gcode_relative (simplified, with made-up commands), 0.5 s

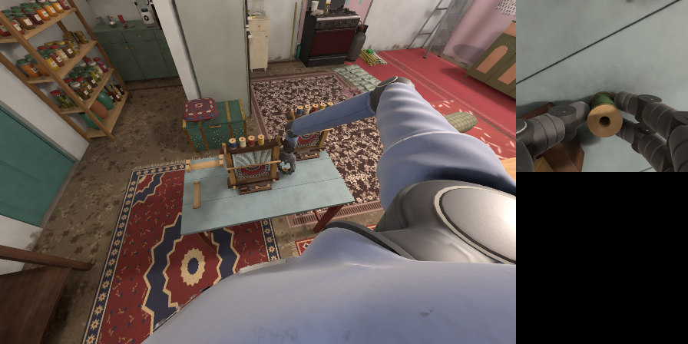R 711 -490 34, 1 -1 -100, -67 -74 0, 24, tips 0 -24 176, 15 22 178, -15 22 178. Base. Head -23 53. Camera 125 -38 994, 54 -23 -81, -40 -92 0

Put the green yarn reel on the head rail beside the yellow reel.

G91 G1 X16.0 Y-2.7 Z93.9 A0.1 B-0.1 C-8.4 S8.6
M100 (thumb) 0.0 1.5 -0.5
M100 (index) 0.0 -2.2 -0.2
M100 (middle) 0.0 -2.1 -1.0
